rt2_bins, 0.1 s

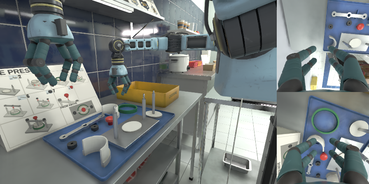R 551 -21 128, -1 0 -100, -98 -22 1, 32, tips 19 -23 131, 19 24 132, -19 24 132, -19 -24 132. L 444 343 259, 0 0 -100, 0 -100 0, 30, tips 19 21 132, 19 -24 132, -19 -24 132, -19 24 132. Base. Camera 102 542 310, 50 -83 -25, -86 -51 -2

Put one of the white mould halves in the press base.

0 128 133 122 128 128 144 204 128 129 127 128 126 126 128 126 126 128 130 126 128 128 128 128 128 128 204 128 126 128 128 130 127 128 129 128 128 126 127 128 128 128
